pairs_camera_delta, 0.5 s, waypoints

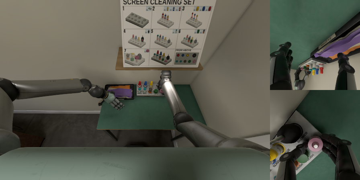R 254 5 897, 11 52 85, 74 53 -42, 39, tips 0 -28 145, 23 26 146, 0 28 147, -23 28 147. L -149 84 788, 39 33 86, -52 -69 50, 126, tips 0 75 145, 23 -74 147, 0 -74 147, -23 -74 147. Base. Head 0 54. Camera 784, 0 -58 -81

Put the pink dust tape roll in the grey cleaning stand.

R: position x=+0 y=+1 z=+2 rotation rx=+0.6 ry=-0.4 rz=+0.3 grip=+15 thumb thumb_x=+0 thumb_y=-10 thumb_z=+0 index index_x=+0 index_y=+6 index_z=+0 middle middle_x=+0 middle_y=+6 middle_z=+0 ring ring_x=+0 ring_y=+10 ring_z=+0 | L: position x=+0 y=+0 z=+0 rotation rx=+0.3 ry=-0.2 rz=+0.2 thumb thumb_x=+0 thumb_y=+0 thumb_z=+0 index index_x=+0 index_y=+0 index_z=+0 middle middle_x=+0 middle_y=+1 middle_z=+0 ring ring_x=+0 ring_y=+0 ring_z=+0 | base forward=+0 left=+0 turn_left=+0.0
